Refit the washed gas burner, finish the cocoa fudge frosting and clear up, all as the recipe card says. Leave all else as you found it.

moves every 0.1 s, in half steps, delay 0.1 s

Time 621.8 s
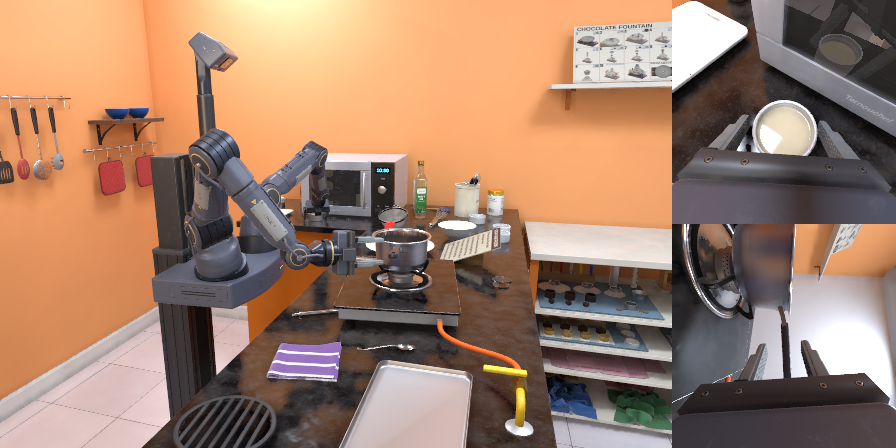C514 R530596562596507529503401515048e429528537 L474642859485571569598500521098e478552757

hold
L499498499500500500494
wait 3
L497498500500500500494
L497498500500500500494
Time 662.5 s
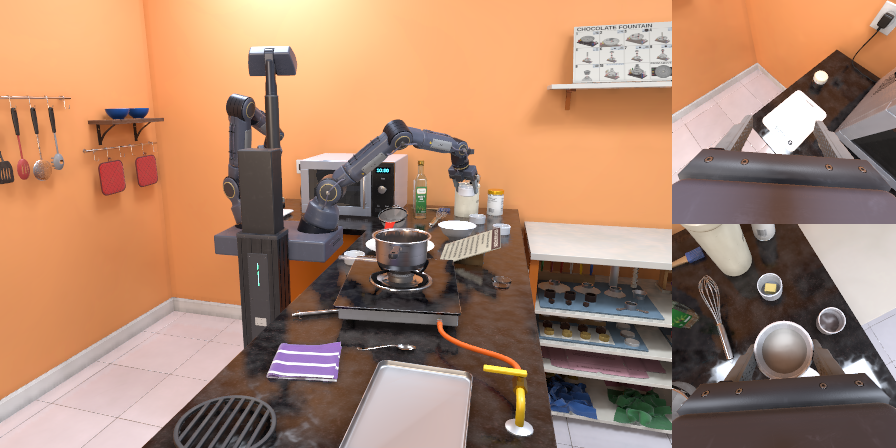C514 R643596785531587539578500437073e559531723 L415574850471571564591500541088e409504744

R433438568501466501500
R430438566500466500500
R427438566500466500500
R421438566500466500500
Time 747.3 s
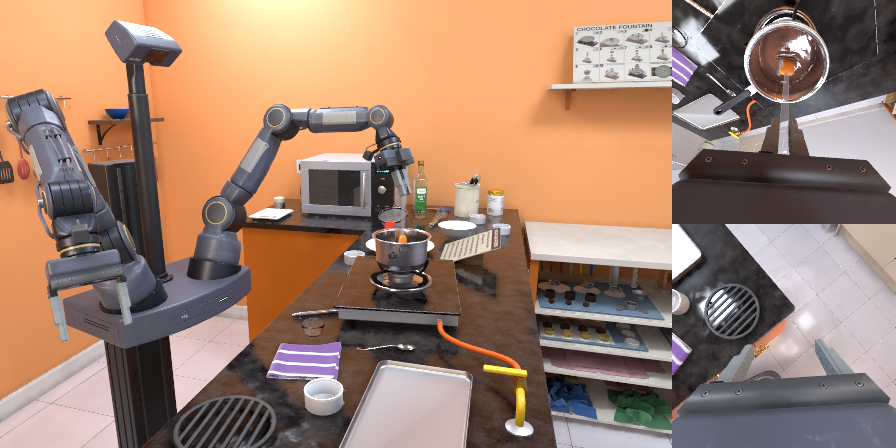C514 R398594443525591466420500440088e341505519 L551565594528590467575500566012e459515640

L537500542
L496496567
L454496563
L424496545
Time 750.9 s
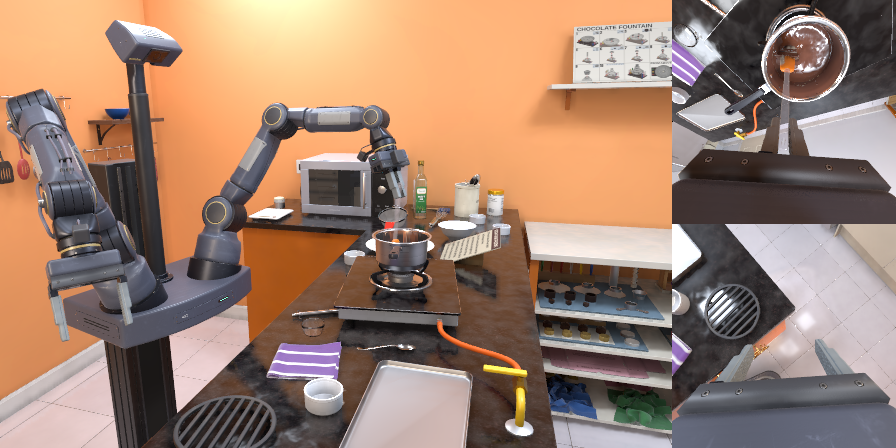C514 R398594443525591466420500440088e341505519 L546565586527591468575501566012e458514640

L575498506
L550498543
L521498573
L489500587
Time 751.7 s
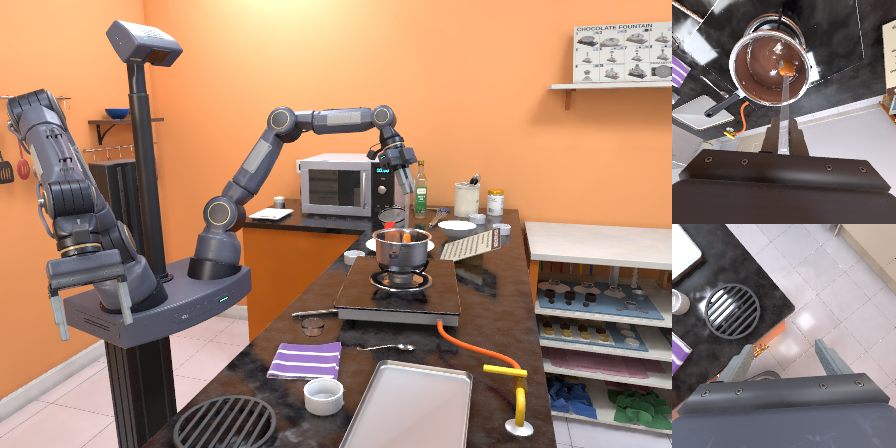C514 R398594443525591466420500440088e341505519 L551565604529590467575500566012e461517644

L426498487
L454498482
hold
L497500500
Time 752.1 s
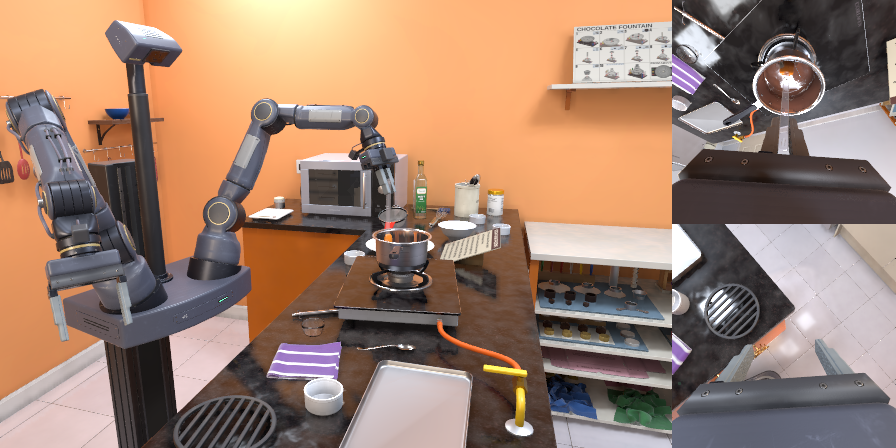C514 R398594443525591466420500440088e341505519 L539565603529590467575500566012e448511647

hold
hold
hold
hold
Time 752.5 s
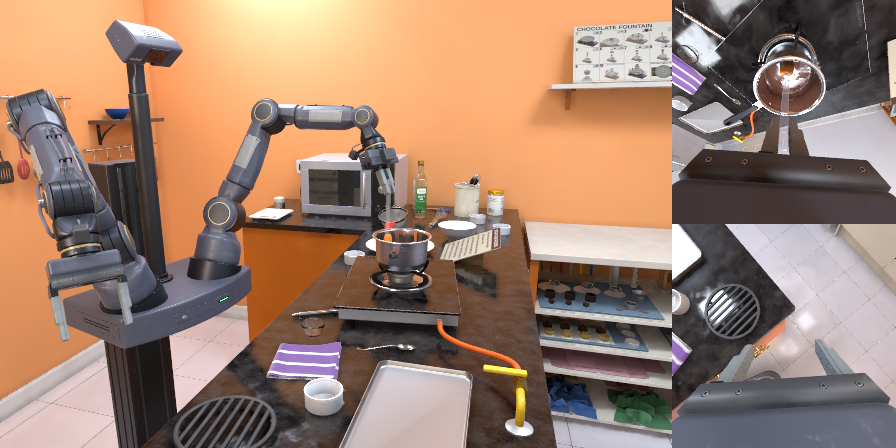C514 R398594443525591466420500440088e341505519 L539565603529590467575500566012e448511647

hold
hold
hold
hold
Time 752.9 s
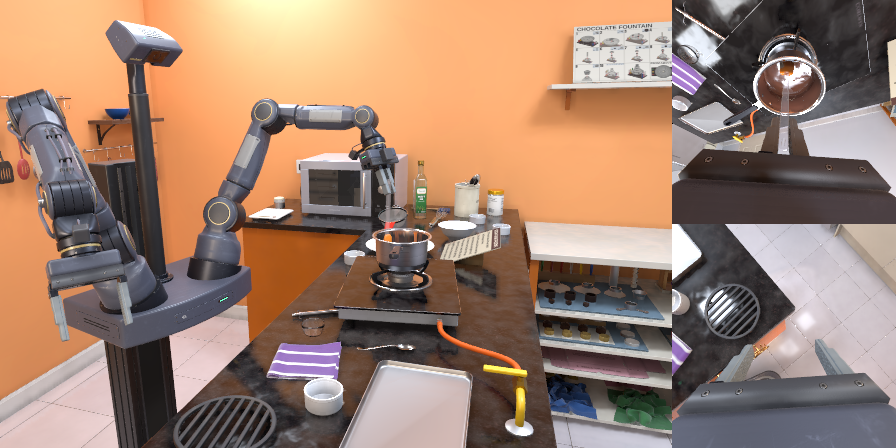C514 R398594443525591466420500440088e341505519 L539565603529590467575500566012e448511647

hold
hold
hold
L500498465
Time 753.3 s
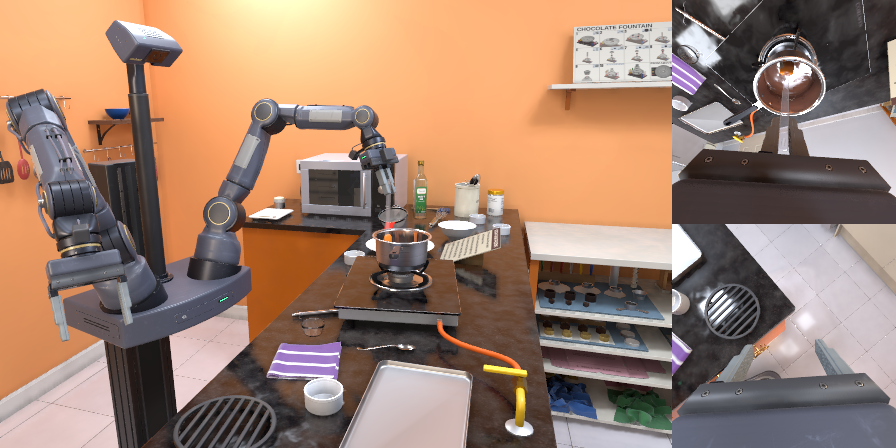C514 R398594443525591466420500440088e341505519 L539565603529590467575500566012e448511647

L507498430
L524498417
L542498430
L562498459
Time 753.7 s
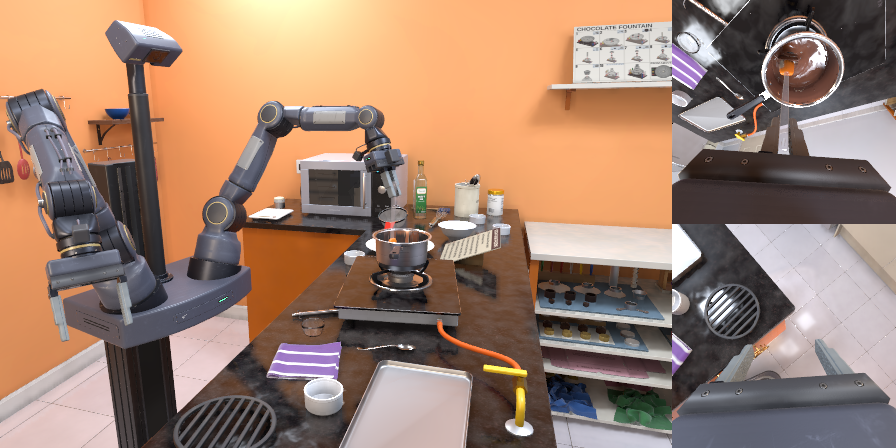C514 R398594443525591466420500440088e341505519 L543565589528590468575500566012e454513643

L568498491
L541498532
L500498559
L457498550
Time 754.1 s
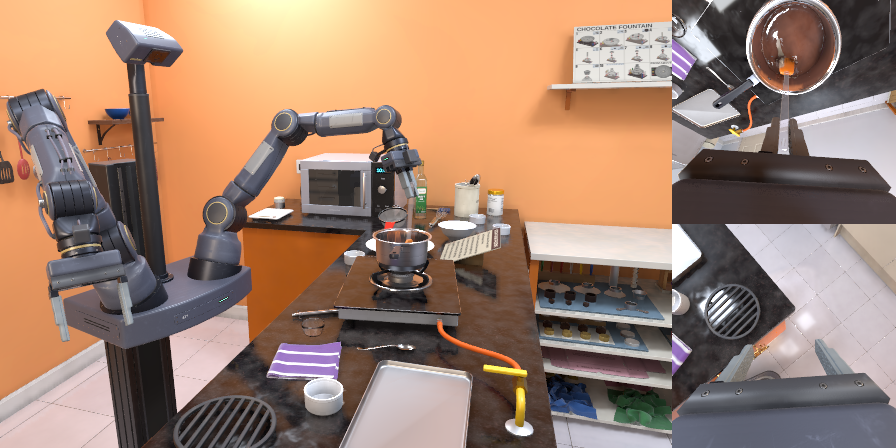C514 R398594443525591466420500440088e341505519 L553565590528590467575501566012e465519638

L438498514501500499500
L459498471
L498498439
L541500443e556532465
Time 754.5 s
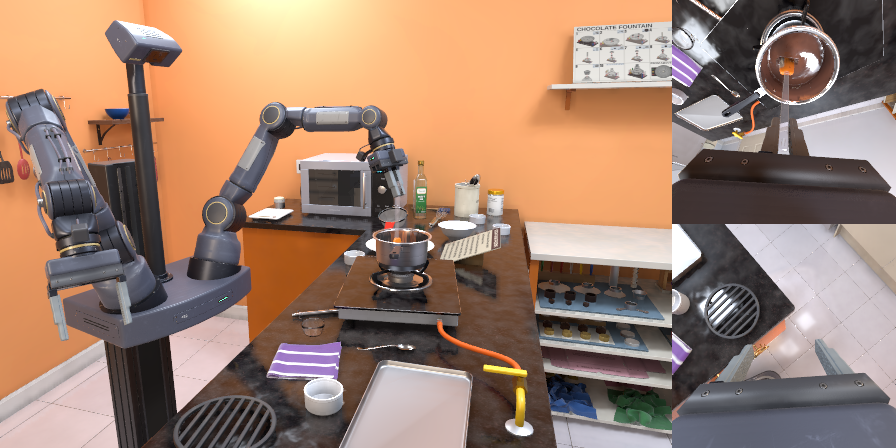C514 R397594443525591466420500440088e341505519 L545565590529590467575499566012e456514642

L568500467e570544464
L571498511
L556498543
L523498570
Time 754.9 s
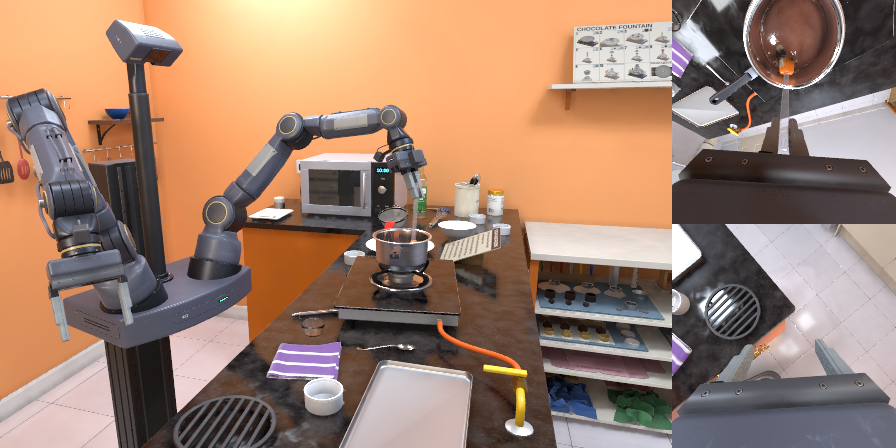C514 R398594443525591466420500440088e341505519 L558565586528590467576500566012e469521635

L491498581
L461498578
L442498564
L424498542
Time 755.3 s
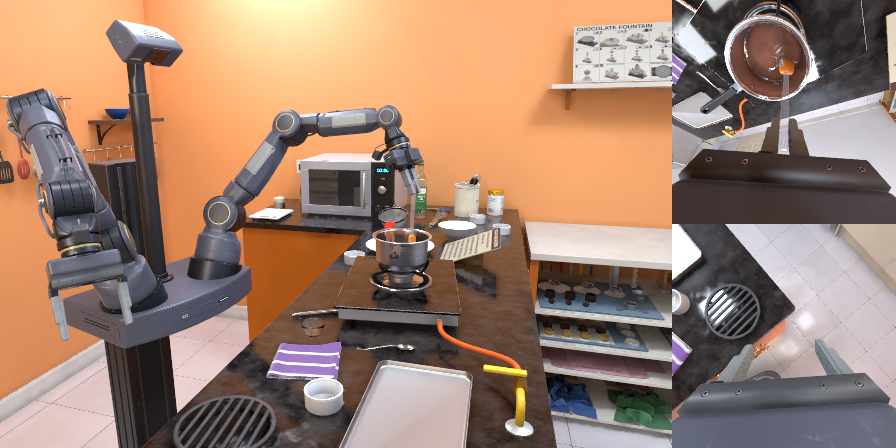C514 R398594443525591466420500440088e341505519 L555565602529590467575500566012e465520642

L419498518
L431498481
L452498446
L486500423
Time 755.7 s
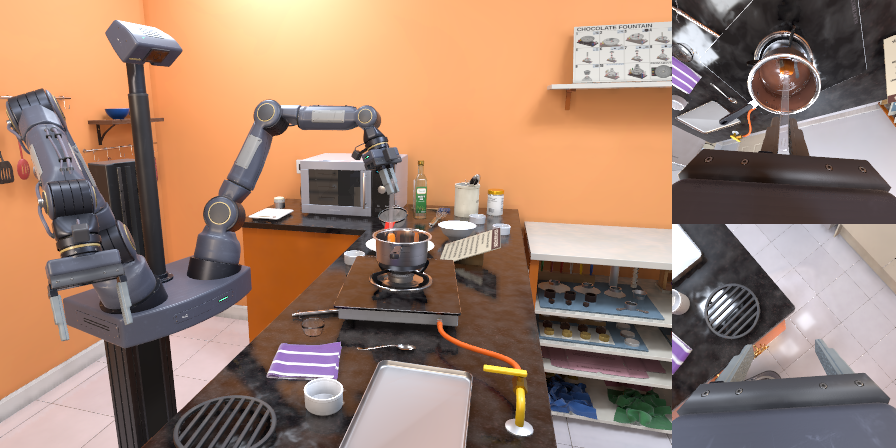C514 R398594443525591466420500440088e341505519 L541565602530590467575499566012e450511648

L517500421
L543498429
L562498446e572540463
L575498471
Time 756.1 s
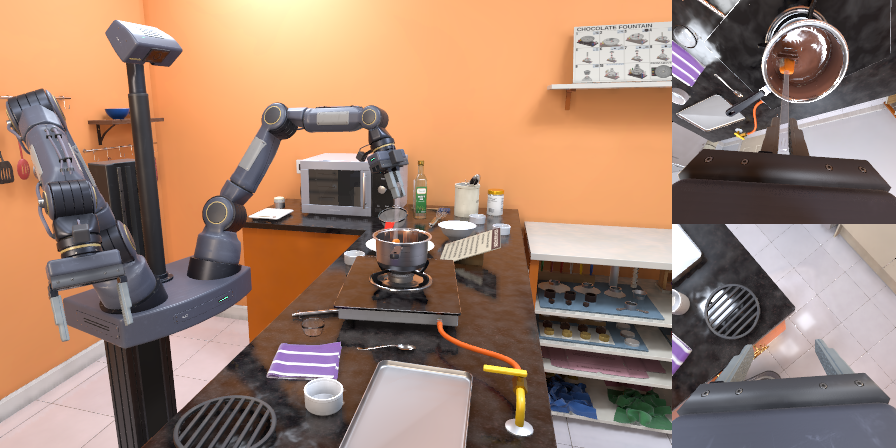C514 R398594443525591466420500440088e341505519 L546565586528590468576500566012e457514641

L578498498
L557498535
L526498567
L487498580
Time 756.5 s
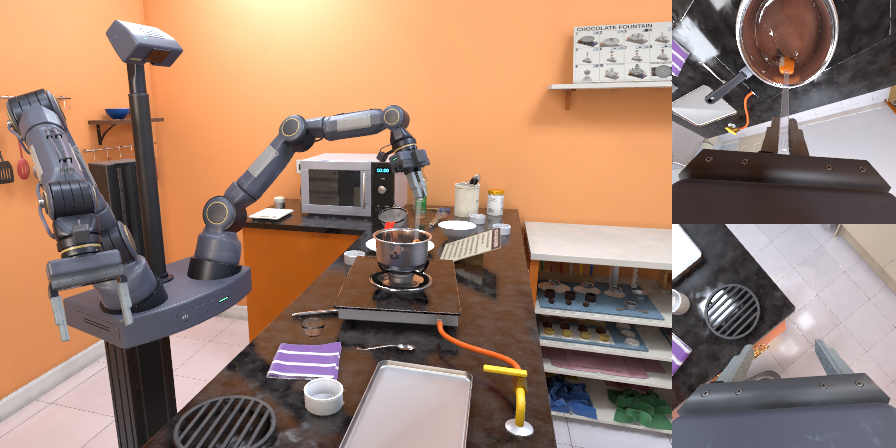C514 R398594443525591466420500440088e341505519 L560565588528590467575500566012e470523635

L458498564500500500500
L444498517
L450498471
L486498444
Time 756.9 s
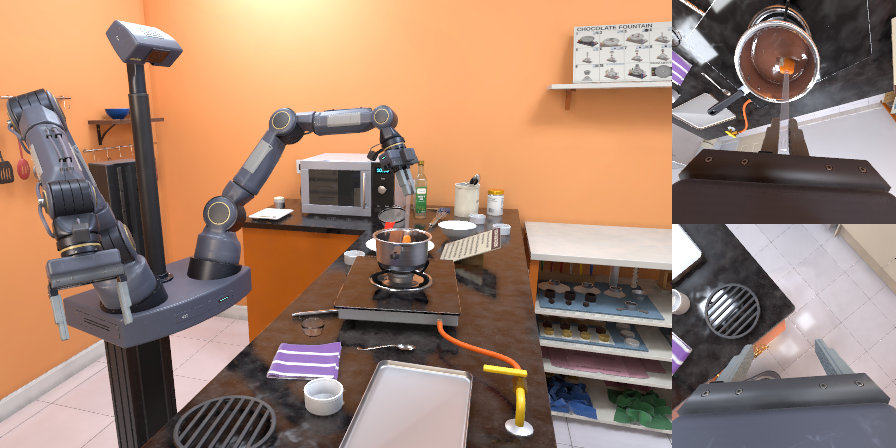C514 R398594443525591466420500440088e341505519 L552565597529590467576500566012e462518643

L527498443
L551500479
L549500526
L517498564
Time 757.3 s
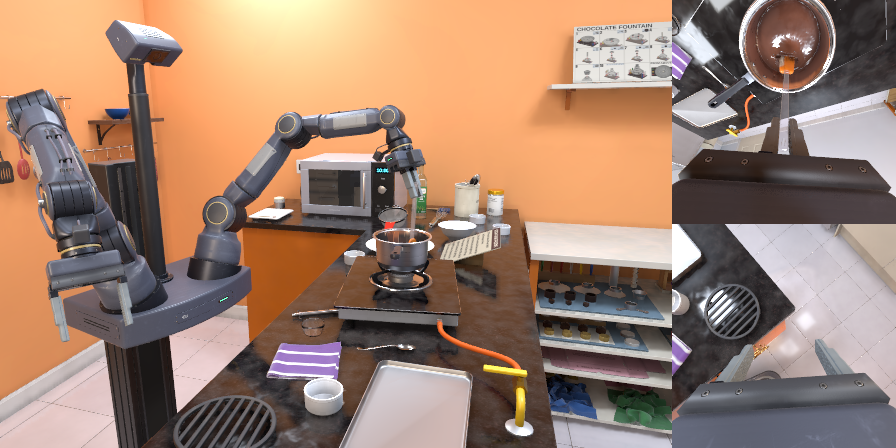C514 R398594443525591466420500440088e341505519 L558565589528590467576501565012e468521637

L481498577e470484545
L448498569e444466552
L429498552e428460543
L419498524
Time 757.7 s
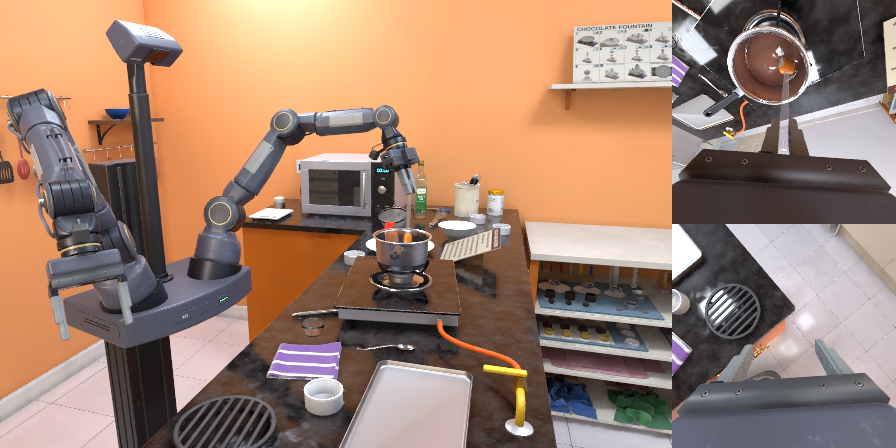C514 R398594443525591466420500440088e341505519 L553565604529590467575500566012e463519645

L422498494
L447498457
L478498429
L510500420
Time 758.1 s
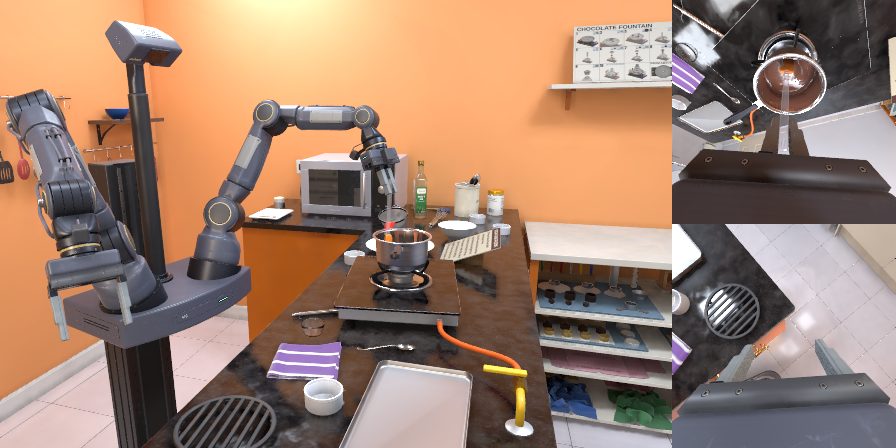C514 R397594443525591466420500440088e341505519 L540565599529590467575500566012e450512648

L536498425
L557498443
L572498460
L573498494
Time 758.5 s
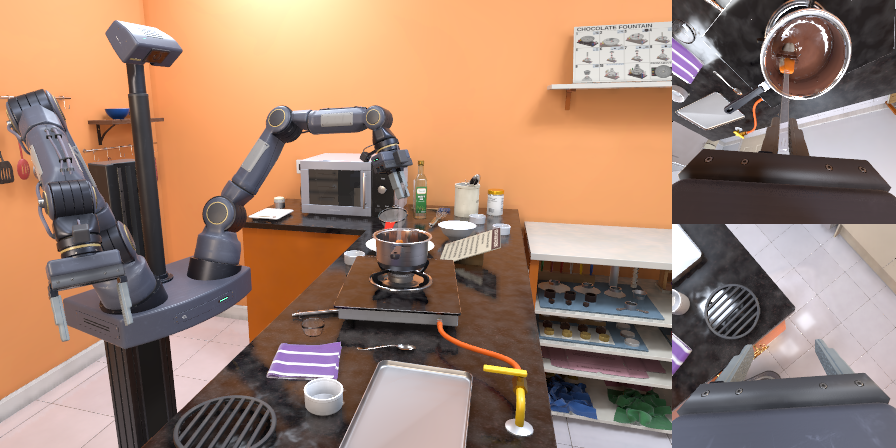C514 R398594443525591466420500440088e341505519 L549565585528590467576500565012e461516641

L566498525
L541498559
L507498579
L473498583e463478556
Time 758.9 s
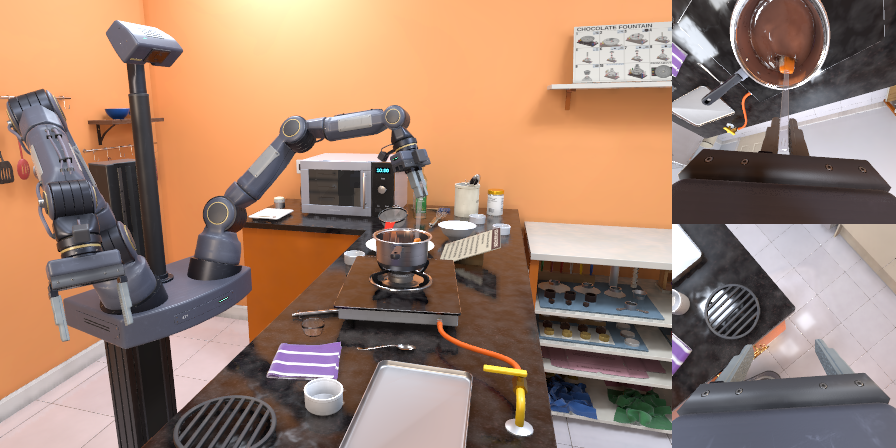C514 R398594443525591466420500440088e341505519 L560565591528590467576500566012e471524636

L451498572
L432498554
L422498529
L434498486
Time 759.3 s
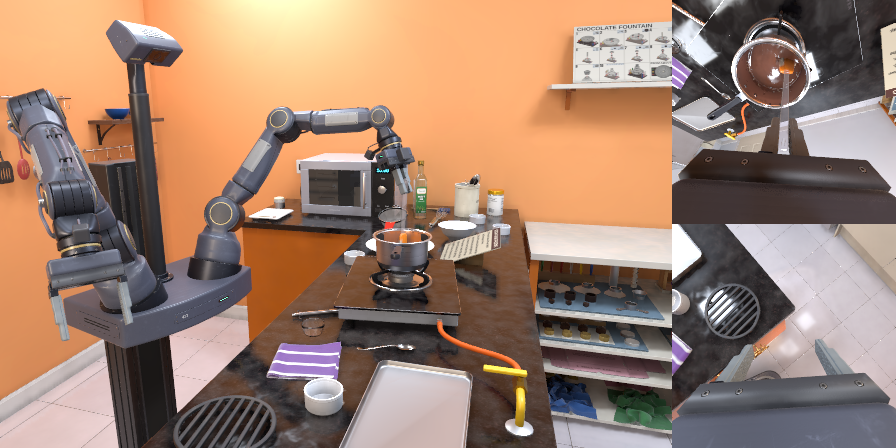C514 R398594443525591466420500440088e341505519 L549565605529590467575500566012e460517647

L461498454
L507498442
L543500453
L555500496
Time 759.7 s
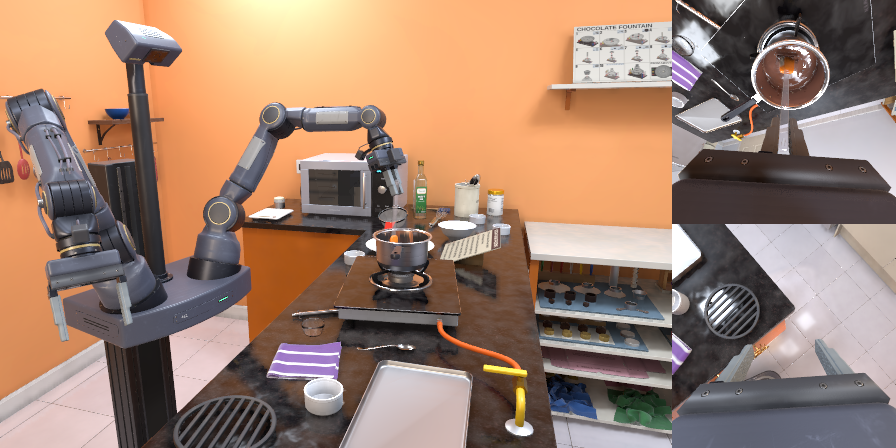C514 R398594443525591466420500440088e341505519 L545565596528590467576500565012e455514647

L543498539
L502498561
L457498556
L432498525
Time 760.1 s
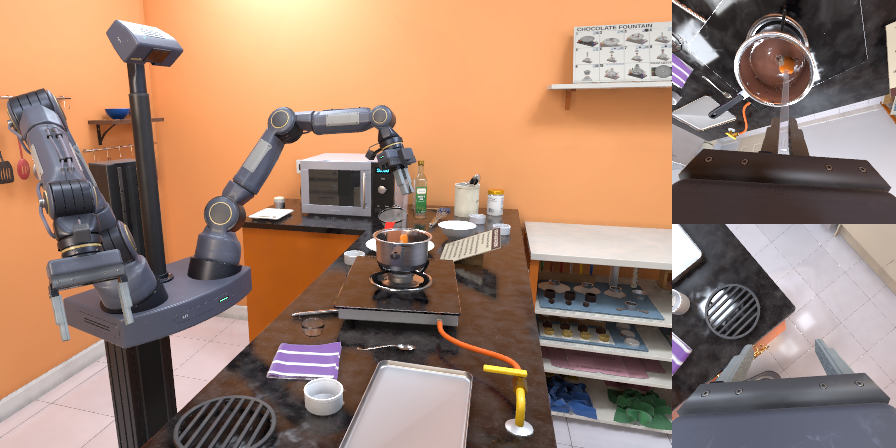C514 R398594443525591466420499440088e341505519 L550565603529590467576500566012e460517646

L430498491
L454498482
L481498494
hold
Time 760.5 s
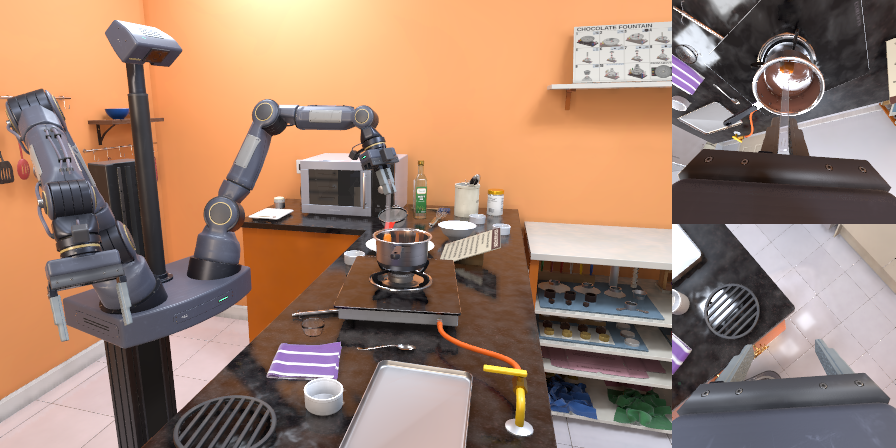C514 R398594443525591466420500440088e341505519 L539565603529590467575500566012e449511649

hold
hold
L497498500
hold
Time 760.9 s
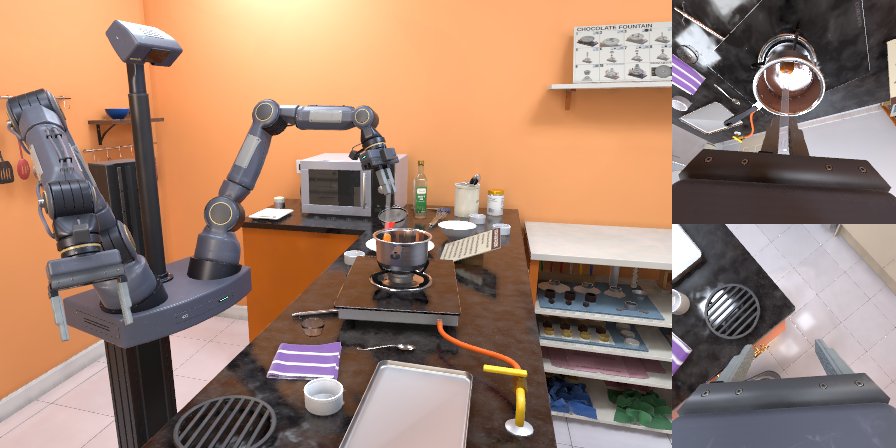C514 R398594443525591466420500440088e341505519 L539565603529590467576500566012e449511649

hold
hold
L501498463
L506498427e533514484
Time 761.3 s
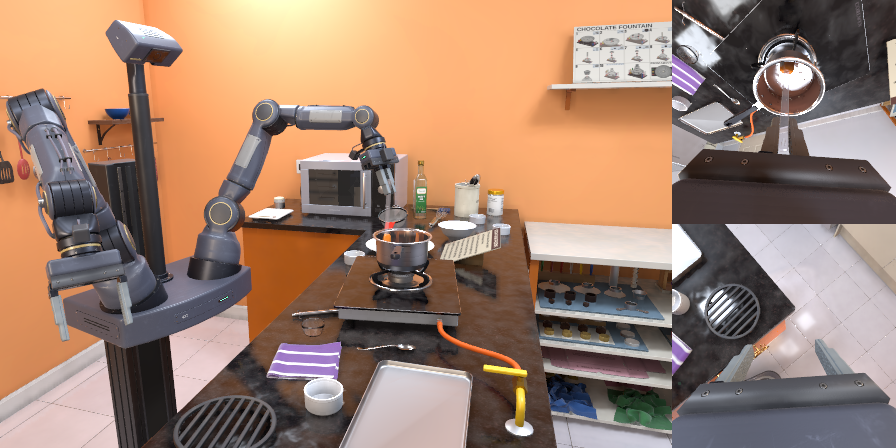C514 R398594443525591466420500440088e341505519 L539565602529590467575500566012e449511649

L524498414e553524475
L543498431
L564498447
L574498472
